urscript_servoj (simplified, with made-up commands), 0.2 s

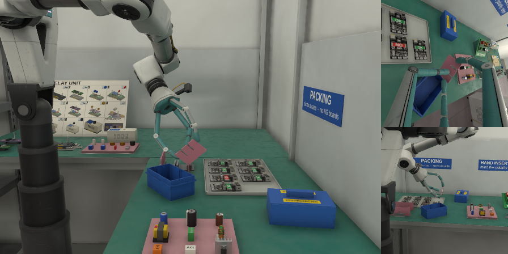R joints 91 23 -115 110 -128 104 29, 511 -182 932, 46 -56 -68, -55 -79 27, 48, tips 0 8 187, 37 19 200, -36 19 200. Torso joints 428. Camera 522 -1037 1162, -1 98 -20, 100 1 0
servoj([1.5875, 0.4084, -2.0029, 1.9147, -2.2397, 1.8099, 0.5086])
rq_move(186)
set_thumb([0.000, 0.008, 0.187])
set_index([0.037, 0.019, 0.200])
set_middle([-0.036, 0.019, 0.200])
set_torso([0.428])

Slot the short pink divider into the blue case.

servoj([1.6269, 0.3438, -2.0463, 1.9484, -2.1717, 1.8239, 0.2757])
rq_move(208)
set_thumb([0.000, 0.008, 0.186])
set_index([0.029, 0.018, 0.199])
set_middle([-0.028, 0.018, 0.199])
